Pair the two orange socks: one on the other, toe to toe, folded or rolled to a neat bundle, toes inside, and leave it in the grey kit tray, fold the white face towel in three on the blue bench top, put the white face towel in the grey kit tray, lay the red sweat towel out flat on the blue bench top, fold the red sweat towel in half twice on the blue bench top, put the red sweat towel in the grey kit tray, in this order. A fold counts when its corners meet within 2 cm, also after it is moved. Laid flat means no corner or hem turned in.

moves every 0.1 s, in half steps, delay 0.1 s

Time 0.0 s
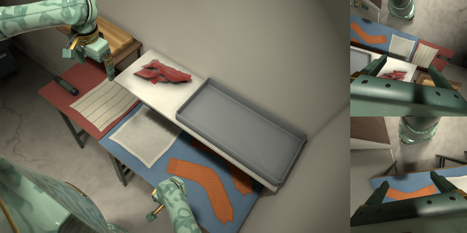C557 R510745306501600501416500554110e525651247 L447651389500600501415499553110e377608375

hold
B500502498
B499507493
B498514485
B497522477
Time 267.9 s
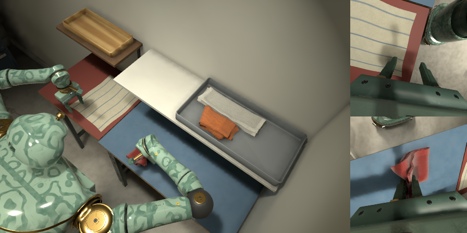C557 R482771371491597524425477562014e532706303 L391770433512599491439500421060e314716422

R470440503502520502500
R474436497500524502500
R483432488500530502500
R494434481500534502500
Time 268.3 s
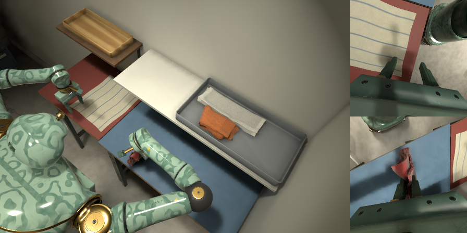C557 R476756371494596527439475575014e530700306 L391770433512599490439500421060e314716422

R507436471498536502500
R518440464498538500500
R527444459498540500500
R535446454498540500500
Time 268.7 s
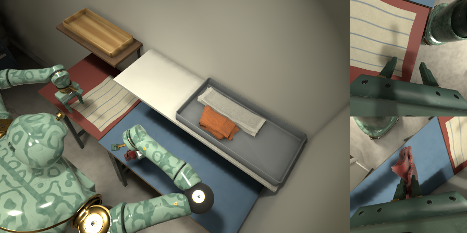C557 R478745365500596527459476588014e531693299 L391770433512599490439500421060e314716422

R540448450496538500500
R542448450496538500500
R542450450496540500500
R544450450498540500500
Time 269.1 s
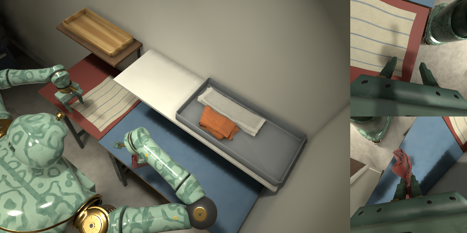C557 R487733354508597524486477596014e531688286 L391770433512599490439500421060e314716422

R547448453498538498500
R553448457498538498500
R562450464500538498500
R570450467502538498500
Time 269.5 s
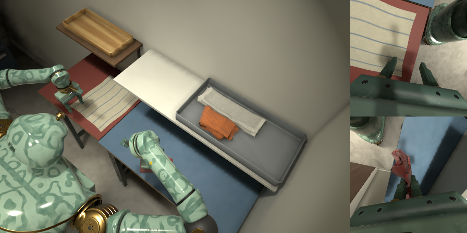C557 R498722345514597521514477596013e529687274 L391770433512599490439500421060e314716422

R576448470504538496500
R581448475505538494500
R581450479504536496500
R577452480506534497500
